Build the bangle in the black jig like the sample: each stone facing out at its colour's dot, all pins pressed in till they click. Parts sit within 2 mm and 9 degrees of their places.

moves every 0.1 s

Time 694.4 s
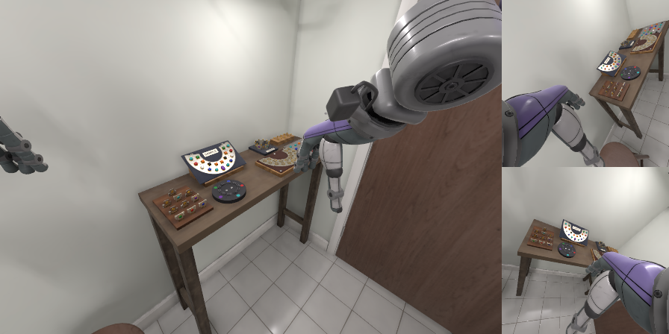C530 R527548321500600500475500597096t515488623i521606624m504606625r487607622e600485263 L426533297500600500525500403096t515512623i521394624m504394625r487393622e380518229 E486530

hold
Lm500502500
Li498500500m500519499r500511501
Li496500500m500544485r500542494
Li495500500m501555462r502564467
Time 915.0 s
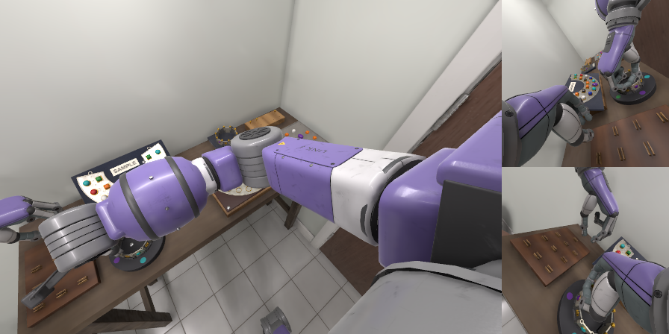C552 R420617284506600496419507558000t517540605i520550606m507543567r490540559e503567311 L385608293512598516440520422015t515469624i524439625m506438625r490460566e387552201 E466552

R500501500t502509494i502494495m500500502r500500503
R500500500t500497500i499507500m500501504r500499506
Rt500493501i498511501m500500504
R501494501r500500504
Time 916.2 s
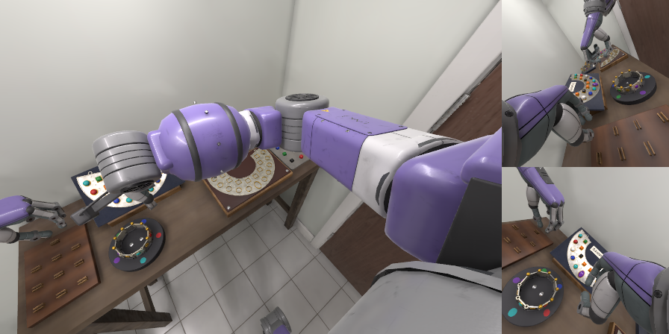C552 R440601309506600497427506568004t517533606i518561608m506543574r490540566e525558325 L385608292512598516440520422015t515469624i524439625m506438625r490460566e387551201 E466552

R543500554502515499500e546493510
R541500553502515499500e543493507
R542500553502516499500e540492504
R541500551502517498500e536492502
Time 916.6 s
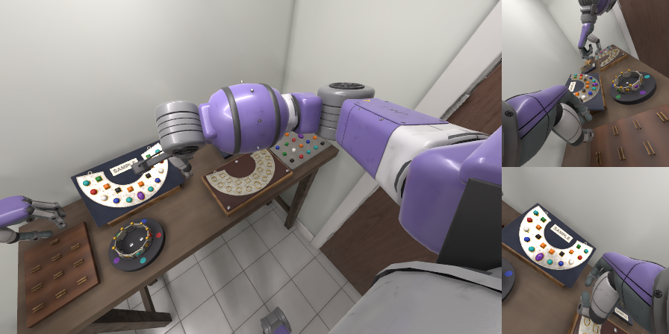C552 R457601331506600498443505582004t517533606i518561608m506543574r490540566e543555329 L385608292512598516440520422015t515469624i524439625m506438625r490460566e387551201 E466552

R542500552502518498500e533491501
R541501552502518498500e529492500
R540500551503518498500e525492499
R540499552503518498500
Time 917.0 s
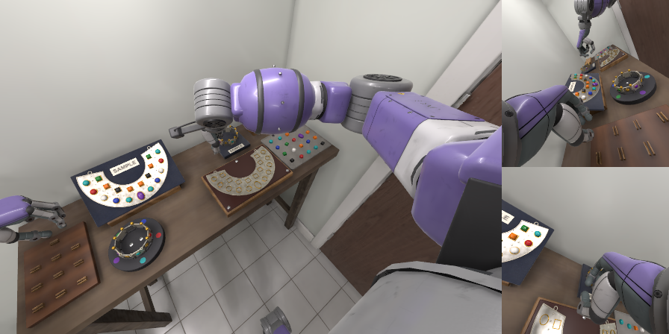C552 R474601352508600499465504594004t517533606i518561608m506543574r490540566e555551329 L385608292512598516440520422015t515469624i524439625m506438625r490460566e387551201 E466552

R541500552502518498500
R541500552502517498500
R542500553502517498500
R542500553502516498500e508492500
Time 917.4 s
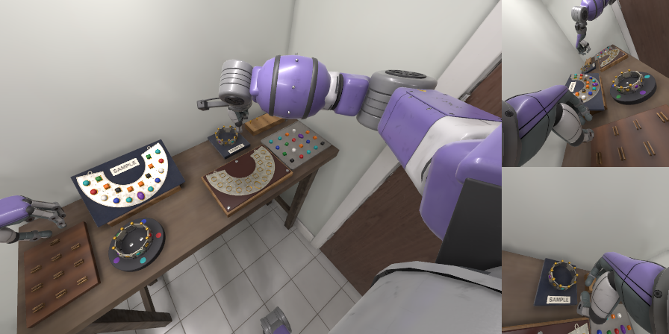C552 R491601373510599499489502599004t517533606i518561608m506543574r490540566e562549328 L385608292512598516440520422015t515469624i524439625m506438625r490460566e387551201 E466552

R542501552501515498500e504492501
R543500554501514498500e501493501
R543501555501513498500e496496502
R543504555502511498500e491498503
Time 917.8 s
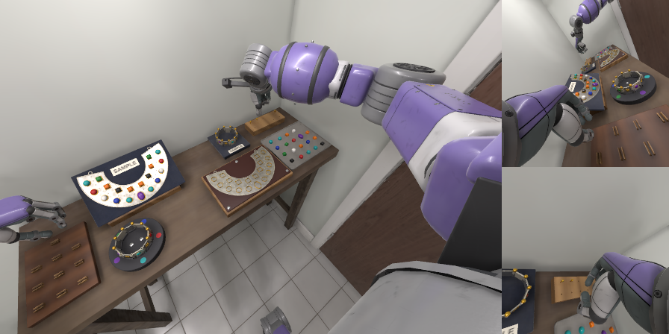C552 R509601395513599497510502600004t517533606i518561608m506543574r490540566e562547328 L385608293512598516440520422015t515469624i524439625m506438625r490460566e387552201 E466552

R542511554502509499500e486501504
R536520547501506499500
R528531536501503499500
R516531522
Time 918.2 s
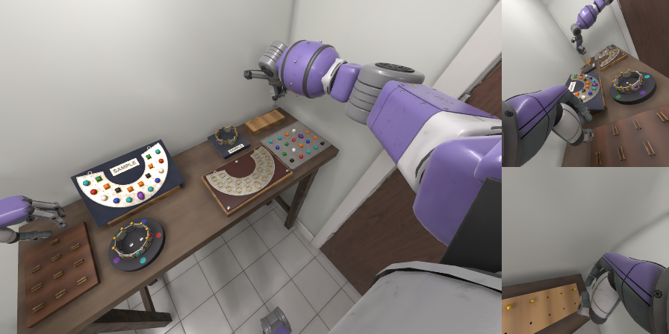C552 R524608414514599496519501598004t517533606i518561608m506543574r490540566e555548330 L385608292512598516440520422015t515469624i524439625m506438625r490460566e387551201 E466552

R507523509
R501513502501500500500
hold
hold
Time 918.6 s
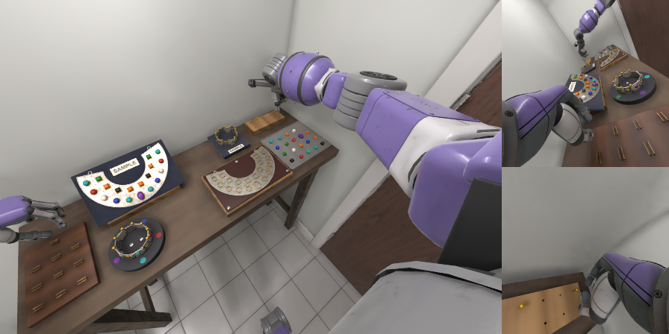C552 R526615417514599497520500598004t517533606i518561608m506543574r490540566e551551329 L385608292512598516440520422015t515469624i524439625m506438625r490460566e387551201 E466552

hold
hold
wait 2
R496505503
R494510504
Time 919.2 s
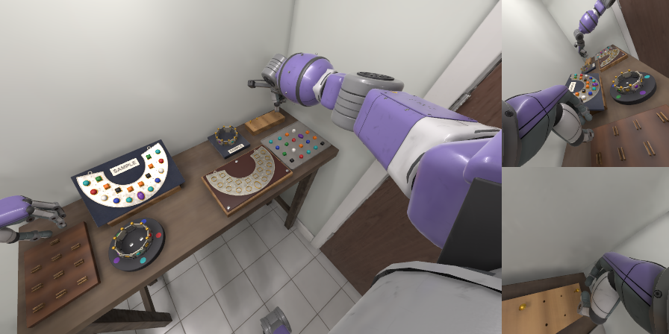C552 R525616417514599497520500598004t517533606i518561608m506543574r490540566e550551329 L385608292512598516440520422015t515469624i524439625m506438625r490460566e387551201 E466552

R494514503
R498514501
R500509500
hold
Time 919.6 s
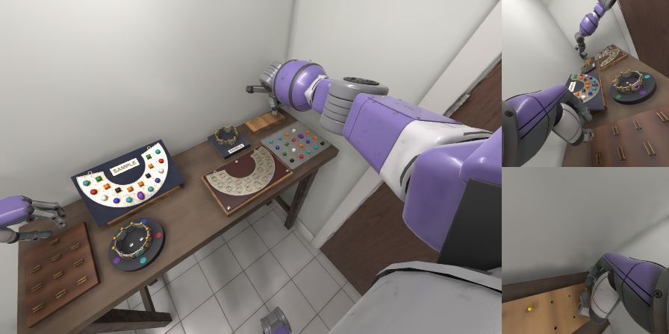C552 R524621418514599497520500598004t517533606i518561608m506543574r490540566e545553329 L385608292512598516440520422015t515469624i524439625m506438625r490460566e387551201 E466552

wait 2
Rt500505500i500495500
hold
Rt500504500
Rt500499500i500495500
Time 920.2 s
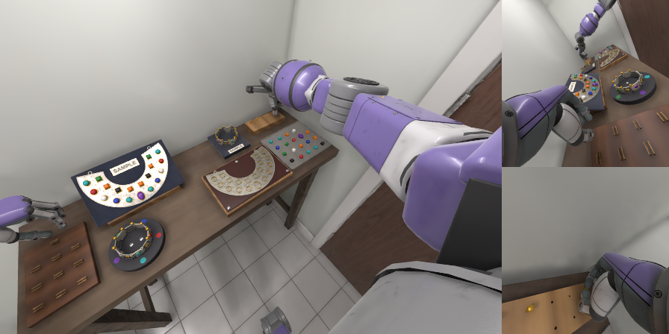C552 R524620418514599497520500598000t517537607i518557608m506543574r490540566e545553329 L385608292512598516440520422015t515469624i524439625m506438625r490460566e387551201 E466552

Rt500496500i500495500
Rt500497500i500499500
Rt501502498i501499498m500500499r500500499
Ri501499498m500500497r500500497
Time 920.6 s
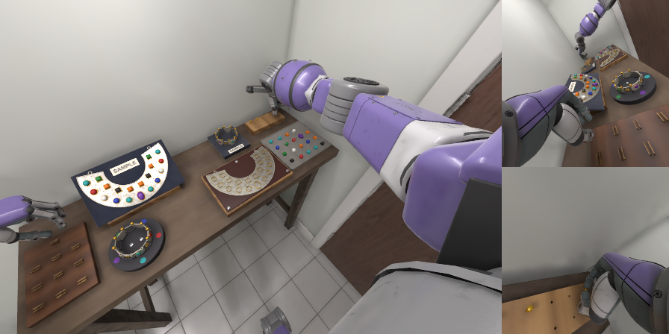C552 R524620418514599497520500598000t518535606i519555607m506543574r490540565e545553329 L385608292512598516440520422015t515469624i524439625m506438625r490460566e387551201 E466552

R499498500t501505498i501497498
R499494500t500503499i500497499m500500497r500500497
R500488501m500500497r500500497
R500484501m500500497
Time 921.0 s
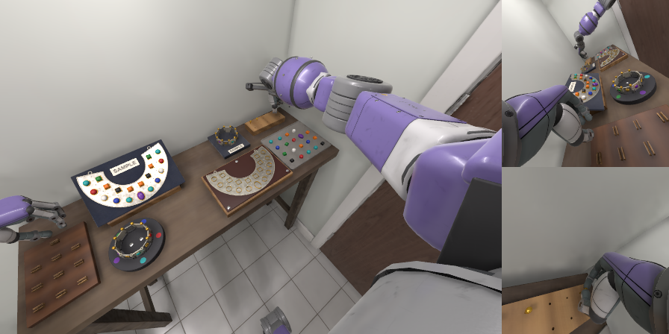C552 R524617418514599497520500598000t518536606i519554607m506543570r490540561e546553329 L385608292512598516440520422015t515469624i524439625m506438625r490460566e387551201 E466552

R500481499m500500497r500501498
R499478497t500503499m500500497r500501498
R492475488500499500500
R483470474500498500500e528488499
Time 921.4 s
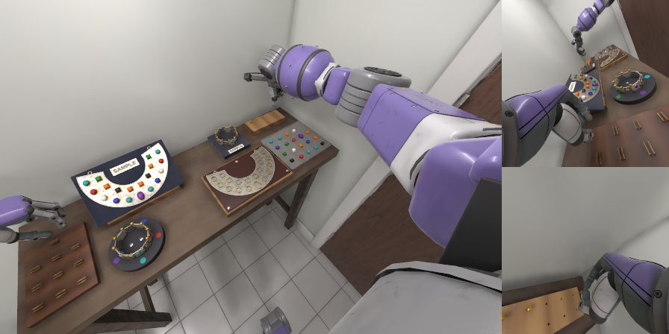C552 R522608415514599498519499598000t517536606i519554607m506544566r490541559e552549330 L385608292512598516440520422015t515469624i524439625m506438625r490460566e387551201 E466552

R473473459500497500500i501497499m500501499r499501499e529490497
R466481448499495500500e524494496
R462492442499493500500e516500496
R462498442499492500500e509502497
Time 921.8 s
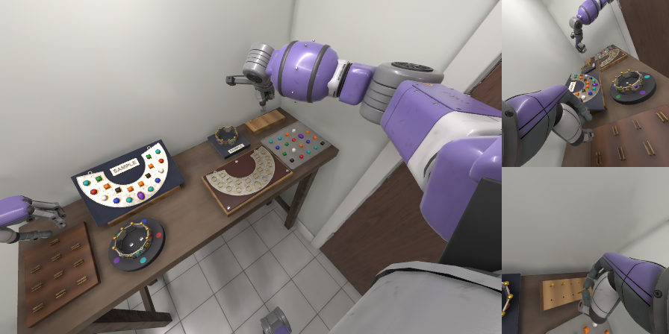C552 R508601394514599500511499599000t517536606i520554608m506544566r489542558e562547328 L385608292512598516440520422015t515469624i524439625m506438625r490460566e387552201 E466552

R461500441499490500500
R462501442499489500500
R461501441498488500500
R461501442499487500500
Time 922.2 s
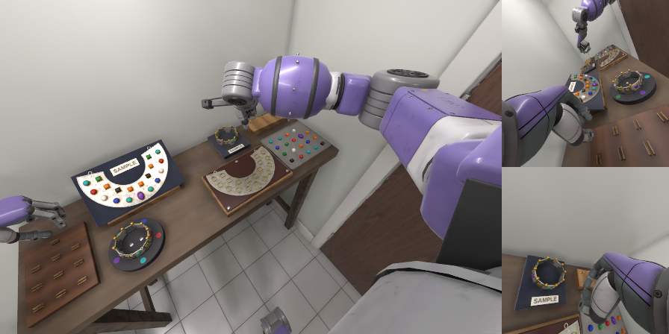C552 R493601371514599501496499600000t517536606i520554608m506544566r489542558e562549328 L385608292512598516440520422015t515469624i524439625m506438625r490460566e387551201 E466552

R461501441499486500500e484506502
R462501442499486500500e480506503
R463500444499487500500e476507503
R463501444499487500500e471511501
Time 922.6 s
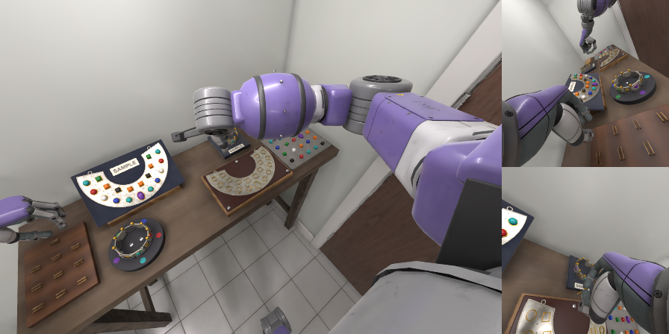C552 R478601347514599504476499597000t517536606i520554608m506544566r489542558e555552329 L385608292512598516440520422015t515469624i524439625m506438625r490460566e387551201 E466552

R462500443499486500500e466511500
R462501443499487500500e463511499
R462501442499487500500e457511496
R462500443500488500500e454511493
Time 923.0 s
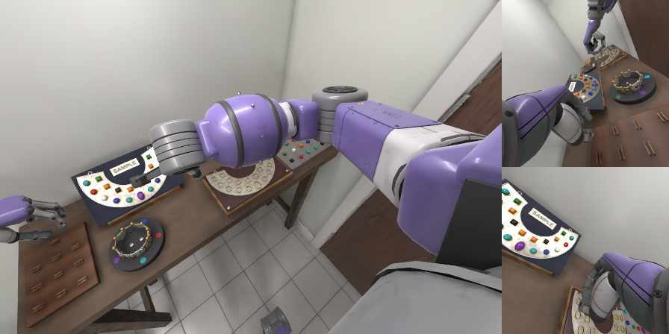C552 R463601324513599506459500591000t517536606i520554608m506544566r489542558e539557328 L385608292512598516440520422015t515469624i524439625m506438625r490460566e387552201 E466552

R462500443500489500500e450511489
R462501442499490500500e447511485
R462502442499491500500e446511480
R462505442499493500500e444505477
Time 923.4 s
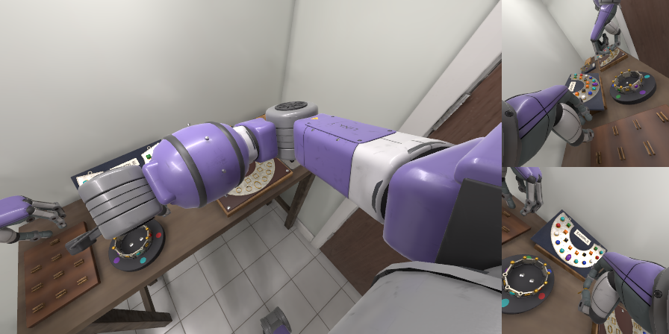C552 R447602301512599507447500585000t517536606i520554608m506544566r489542558e518561322 L385608292512598516440520422015t515469624i524439625m506438625r490460566e387551201 E466552

R465511446500495501500e448500476
R471519456e460503475
R481522472500499500500
R491519486
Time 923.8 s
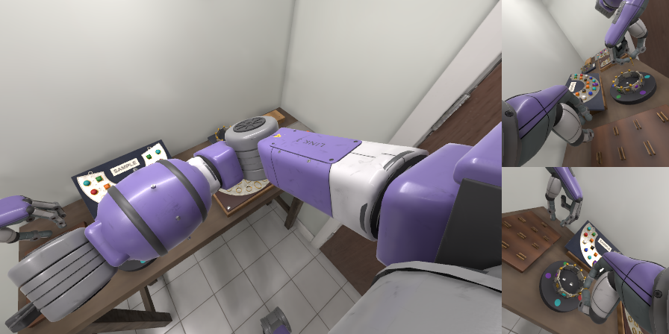C552 R437609285512599508444500583000t517536606i520554608m506544566r489542558e501563312 L385608293512598516440520422015t515469624i524439625m506438625r490460566e387551201 E466552

R498512496
R500505499
hold
hold
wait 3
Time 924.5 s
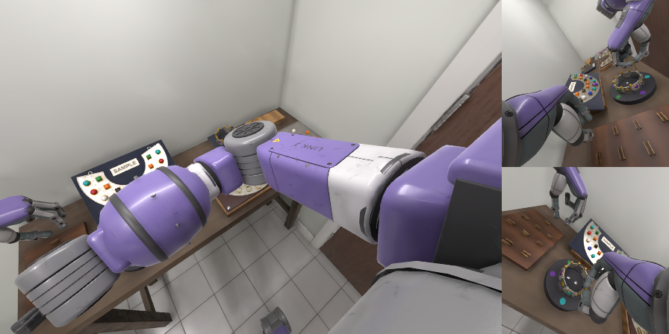C552 R437611284512599508444500583000t517536606i520554608m506544566r489542558e501565311 L385608292512598516440520422015t515469624i524439625m506438625r490460566e387552201 E466552

Rt502503499i500496498
hold
hold
R499500500
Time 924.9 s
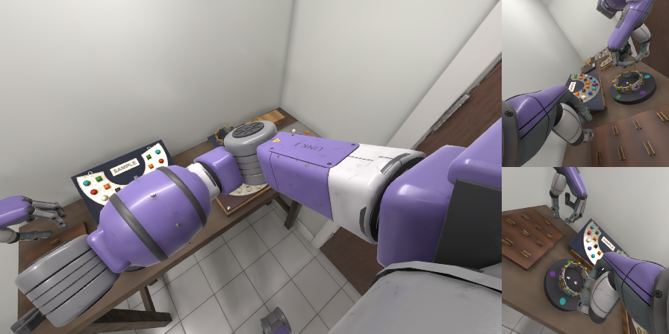C552 R437611284512599508444500583000t519536606i519553607m506544566r489542558e501565311 L385608292512598516440520422015t515469624i524439625m506438625r490460566e387552201 E466552

R499501501501500499500
R499503501
R499505500
R500506500500500499500
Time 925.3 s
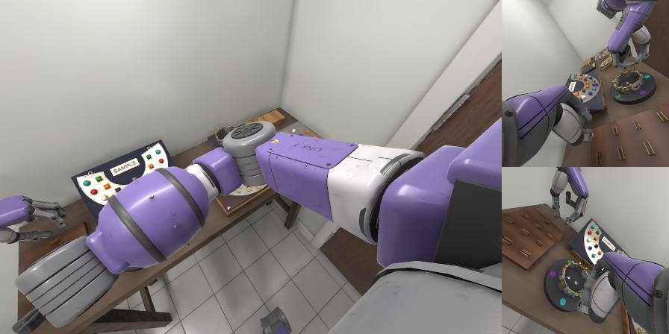C552 R436612285512599509444500583000t519536606i519553607m506544566r489542558e500565310 L385608292512598516440520422015t515469624i524439625m506438625r490460566e387552201 E466552

R500506500
R500506500
R500506500
R500506500
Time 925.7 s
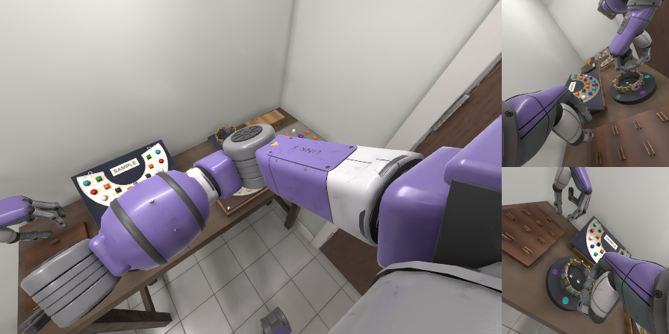C552 R436615284513599509444500583000t519536606i519553607m506544566r489542558e501566310 L385608292512598516440520422015t515469624i524439625m506438625r490460566e387552201 E466552

R500506501
R500504500
R501503500
hold
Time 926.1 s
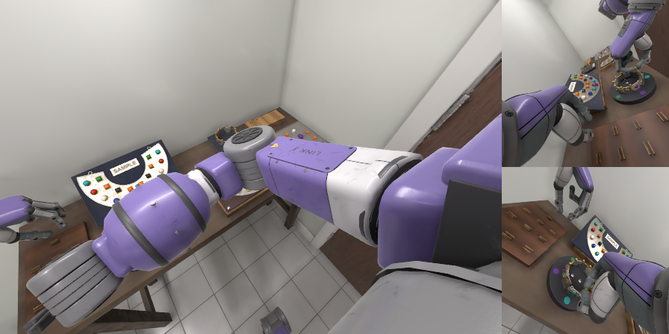C552 R436616285513599509444500583000t519536606i519553607m506544566r489542558e501567310 L385608292512598516440520422015t515469624i524439625m506438625r490460566e387552201 E466552

Rt499504499i500497499
R500500500
hold
hold
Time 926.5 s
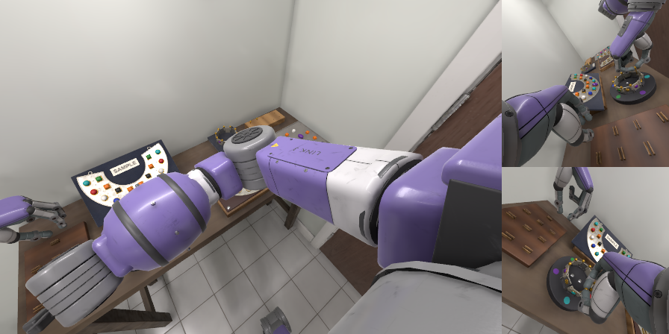C552 R436616285513599509444500583000t517536606i519554607m506544566r489542558e501567310 L385608292512598516440520422015t515469624i524439625m506438625r490460566e387552201 E466552

hold
hold
hold
R501501500t500502499i500498499
Rt501500500i500499500
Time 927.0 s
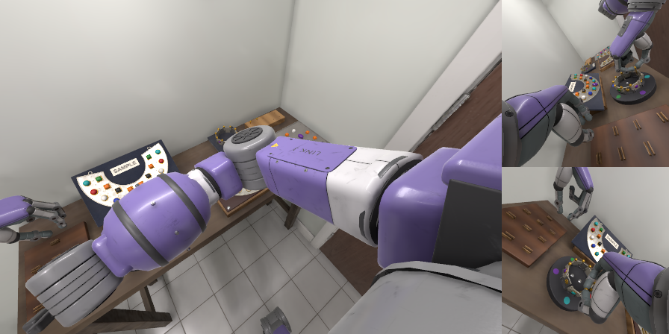C552 R436616285513599509444500583000t517536606i519554608m506544566r489542558e501567310 L385608292512598516440520422015t515469624i524439625m506438625r490460566e387552201 E466552

Rt500499500i500501500
Rt500498500i500502500
Rt500498500i500503500
Rt500498500
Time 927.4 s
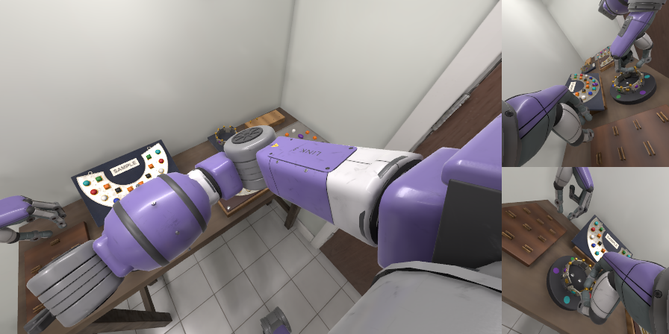C552 R436616285513599509444500583001t518534606i519556608m506544566r489542558e501567310 L385608292512598516440520422015t515469624i524439625m506438625r490460566e387552201 E466552

hold
Rt500501500
R500498500498500502500
R500496500494500504500
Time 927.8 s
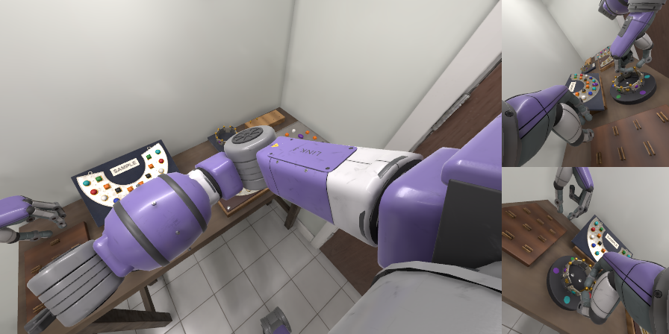C552 R436616285513599508444500583002t518534606i519557608m506544566r489542558e501567310 L385608292512598516440520422015t515469624i524439625m506438625r490460566e387552201 E466552

R500494500491500506500
R500494500490500506500
R500495500492500505500
R500497500496500503500i500502500m500500502r500499502
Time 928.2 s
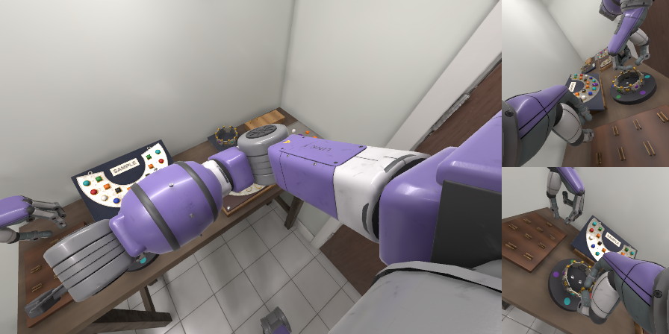C552 R436614284505600496444506583001t518534606i519557608m506544566r489542558e507568313 L385608292512598516440520422015t515469624i524439625m506438625r490460566e387552201 E466552

Ri499502500m500499505r500499504
Rm500499505r500499505
Rm500499505r501499505
Rt500505500i501495500m500500505r501499504
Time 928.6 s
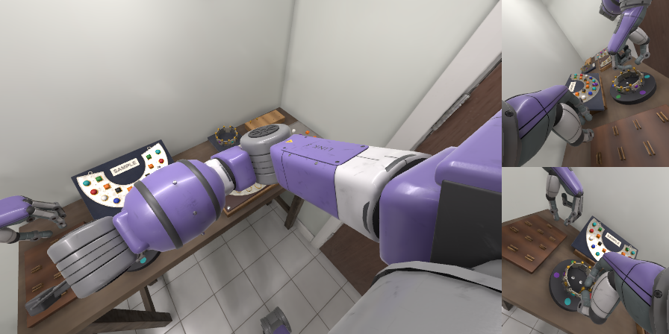C552 R436613284504600495444507582002t518535606i518559608m506543571r490540563e507568313 L385608292512598516440520422015t515469624i524439625m506438625r490460566e387552201 E466552

hold
Ri501495500
Ri500495500
hold
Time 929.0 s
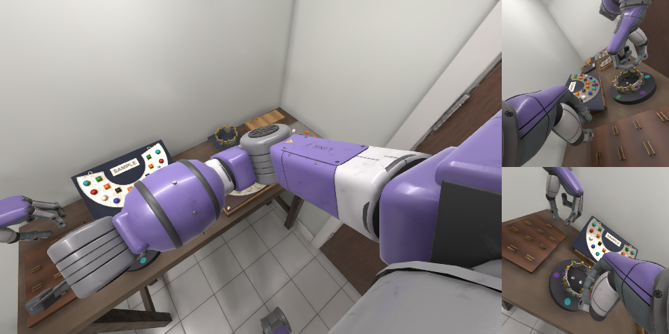C552 R436613284504600495444507582000t518539606i519554608m506543574r490540566e507568313 L385608292512598516440520422015t515469624i524439625m506438625r490460566e387552201 E466552

Rt500503500
R499502501499501500500t500504500
R499504501t500502498i500497498
R500507500i501497498m500500497r500501498
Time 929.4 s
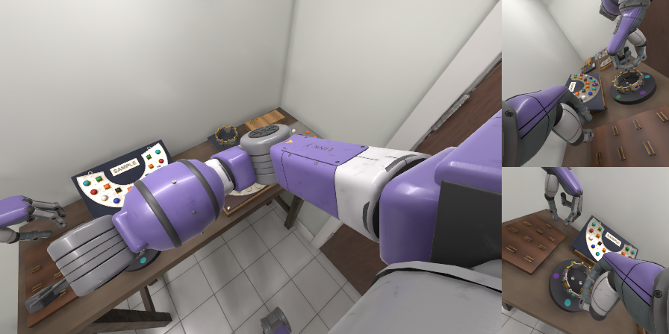C552 R436614284504600494445507583000t517540607i519552608m506543574r490540566e507568313 L385608293512598516440520422015t515469624i524439625m506438625r490460566e387552201 E466552

R501510500r500500497
R502512500t500502499m500500497
R502513500t500504499i500496500m500500497r500501498
R503512500i500497500m500500498
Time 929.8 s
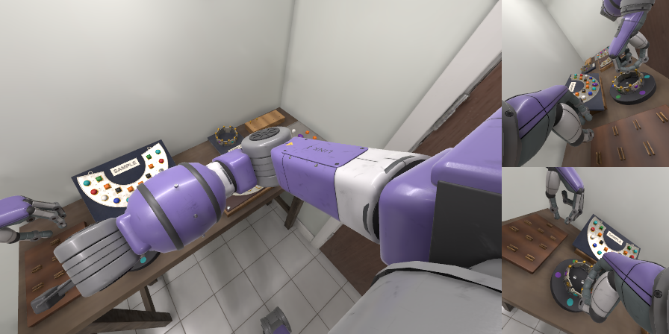C552 R435615284503600494444507583000t518539605i520550605m507543571r490540563e508569313 L385608293512598516440520422015t515469624i524439625m506438625r490460566e387552201 E466552

hold
Rm500500501r500500501
hold
hold
R504513501
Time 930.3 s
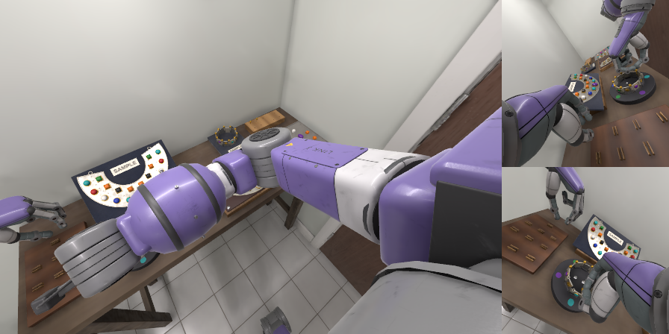C552 R435616284502600494444506583000t517539605i520550605m507543571r490541563e508569313 L385609293512598516440520422015t515469624i524439625m506438625r490460566e387552201 E466552

R504515501
hold
hold
R505514502
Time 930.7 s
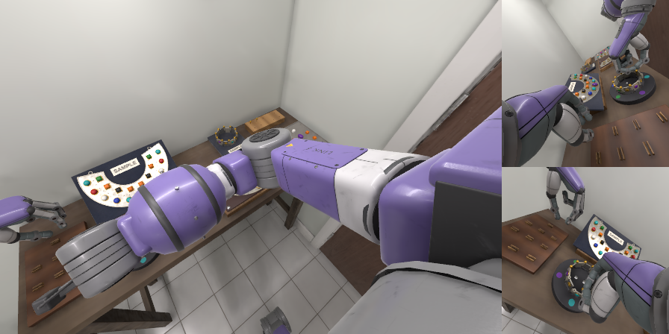C551 R435616284502600494444506583000t518538604i520550605m507543571r490541563e508570313 L385608293512598516440520422015t515469624i524439625m506438625r490460566e387552201 E466552

hold
R505514501
R503514498
R502512497
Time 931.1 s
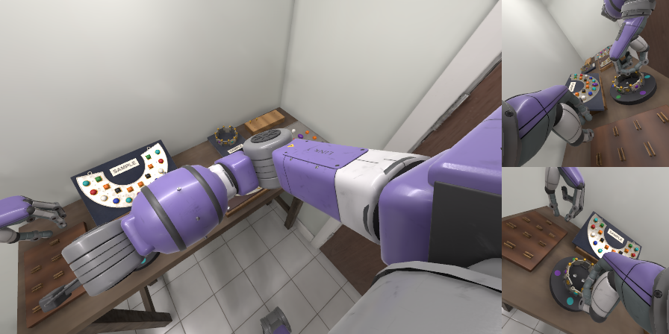C552 R435618285503600494445506583000t517539605i520550605m507543571r490541563e509570312 L385608292512598516440520422015t515469624i524439625m506438625r490460566e387552201 E466552

R502512497
hold
hold
R501507499500500499500t501503500i500497501
R500502500500500500500t500500501i499503502m500500502r500499501e499498501
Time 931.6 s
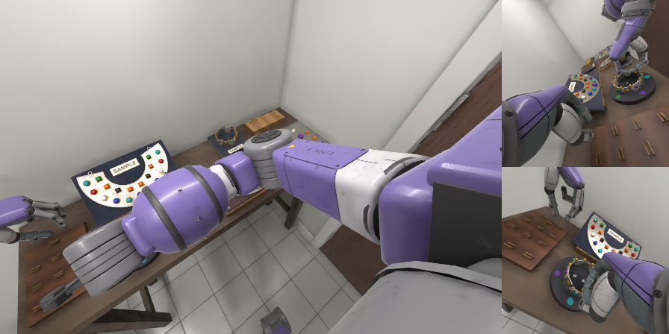C552 R435618285502600494445506583000t517539605i520550605m507543571r490541563e509570312 L385608292512598516440520422015t515469624i524439625m506438625r490460566e387552201 E466552

R500501500t500495501i498508502r500499503
R500500500t500494501i498510502
R501492502i498511503m499500502
R502480505500501500500
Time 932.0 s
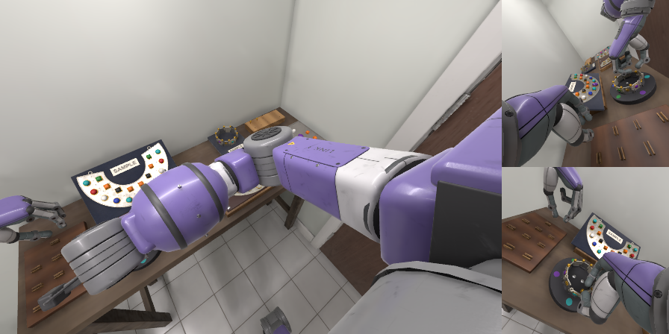C552 R436615285502600494445506583004t517534606i518561608m506543573r490540566e509569313 L385608292512598516440520422015t515469624i524439625m506438625r490460566e387551201 E466552

R509469516i500502500
R517464529500503499500e518480521
R527470544501505499500i500498499e531479526
R532481553501507499500i500499500e541483524
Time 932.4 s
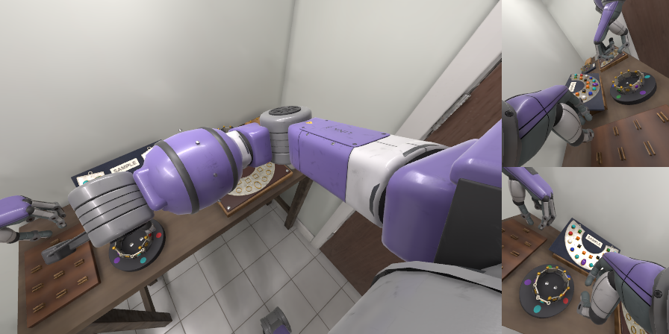C552 R444603298502600495449506586004t517533606i518562607m506543574r490540566e516562320 L385608292512598516440520422015t515469624i524439625m506438625r490460566e387551201 E466552

R535492558501509498500e547487520
R535496559502510498500e546488515
R535500559502512498500e543489511
R535501558502513498500e540490508
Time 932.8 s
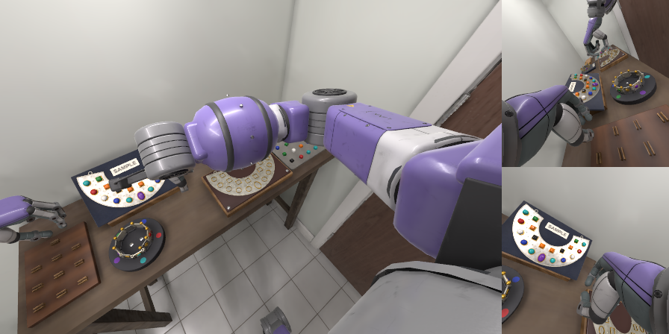C552 R458601322504600496463505593004t517533606i518562608m506543574r490540566e534558327 L385608292512598516440520422015t515469624i524439625m506438625r490460566e387552201 E466552

R534500557502514497500e535490505
R534501556502514497500e530490503
R533501557502514497500e527490502
R534501558502515497500e524491502
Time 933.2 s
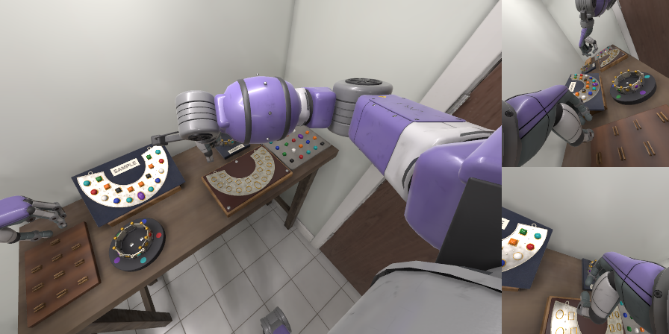C552 R472602346507600497482504598004t517533606i518562608m506543574r490540566e548554329 L385609293512598516440520422015t515469624i524439625m506438625r490460566e387552201 E466552

R534500557502515497500e519492501
R534500556502514497500e516492500
R533500556502513497500e512492500
R534501558502513497500e508493501
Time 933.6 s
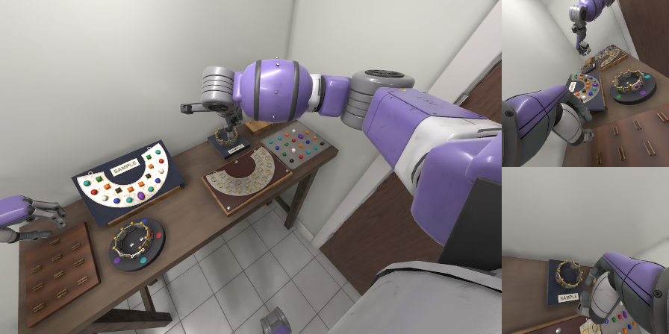C552 R486602369511599497502502600004t517533606i518562608m506543574r490540566e554550329 L385609293512598516440520422015t515469624i524439625m506438625r490460566e387551201 E466552

R535502559502512498500e505495501
R535502559501510498500e501495501
R535507559501509498500e496497501
R532515555501507498500e490501501
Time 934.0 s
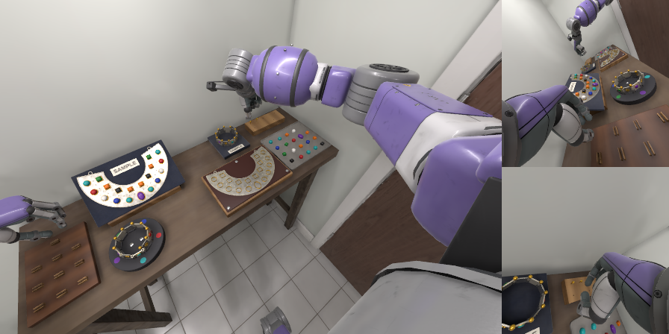C552 R500604393513599496517502599004t517533606i518562608m506543574r490540566e554548330 L385608293512598516440520422015t515469624i524439625m506438625r490460566e387551201 E466552

R526526545501504499500
R517532531501502500500
R510529516
R503519506
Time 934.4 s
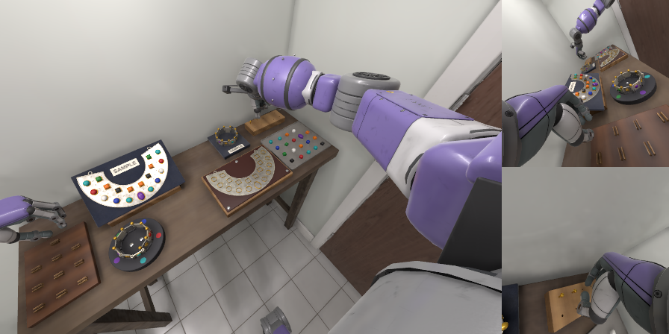C552 R507614404513599496520501598004t517533606i518562608m506543574r490540566e549551329 L385609292512598516440520422015t515469624i524439625m506438625r490460566e387552201 E466552

hold
R499504499
hold
hold
